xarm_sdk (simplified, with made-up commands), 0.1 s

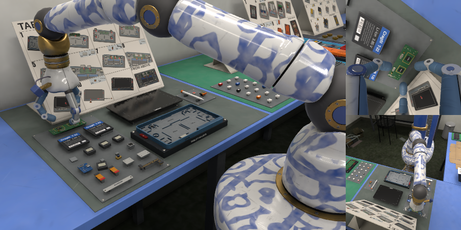R 671 187 28, 0 1 -100, 100 0 0, 52, tips 0 -34 135, 30 17 135, -30 17 135. Base. Camera -84 497 419, 65 -61 -45, -68 -73 -1
arm.set_servo_cartesian([670.8, 187.0, 28.3, -179.8, -0.6, 90.3])
arm.set_gripper_position(312)
arm.move_thumb(0.0, -34.1, 135.4)
arm.move_index(29.7, 16.6, 135.1)
arm.move_middle(-29.6, 17.1, 135.1)
base.move(0.0, 0.0, 0.0)

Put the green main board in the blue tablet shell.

arm.set_servo_cartesian([671.1, 183.8, 14.0, -180.2, -0.2, 90.5])
arm.set_gripper_position(311)
arm.move_thumb(0.0, -34.8, 135.4)
arm.move_index(29.8, 16.6, 135.0)
arm.move_middle(-29.7, 17.1, 135.0)
base.move(0.2, 0.2, 0.0)
